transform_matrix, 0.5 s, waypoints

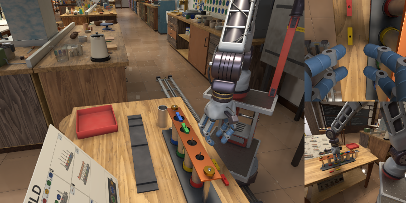R 780 80 130, 0 0 -100, 72 -70 0, 24, tips 18 -20 146, 18 20 147, -18 20 146, -18 -20 146. Base. Camera 1343 219 572, -71 -51 -48, -57 82 -2
matrix: 0.696 0.719 0.003 0.780 0.719 -0.696 0.002 0.080 0.003 0.001 -1.000 0.130; gripper: 0.024; thumb: 0.018 -0.020 0.146; index: 0.018 0.020 0.147; middle: -0.018 0.020 0.146; ring: -0.018 -0.020 0.146
base: 0.000 0.000 0.000

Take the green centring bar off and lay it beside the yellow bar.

matrix: 0.706 0.708 -0.001 0.793 0.708 -0.706 0.002 -0.003 0.001 -0.002 -1.000 0.185; index: 0.018 0.020 0.146
